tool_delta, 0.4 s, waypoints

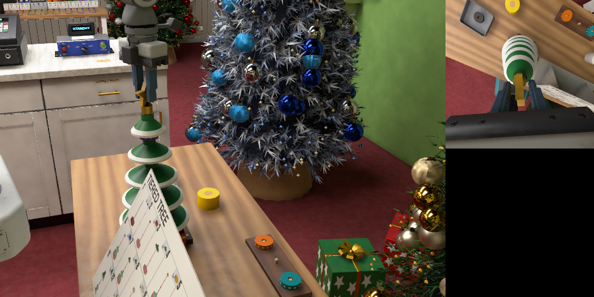R -172 315 987, 0 100 0, 75 0 -66, 30. Camera 1429, 0 41 91, 100 0 0

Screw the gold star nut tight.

R500500500500500486536
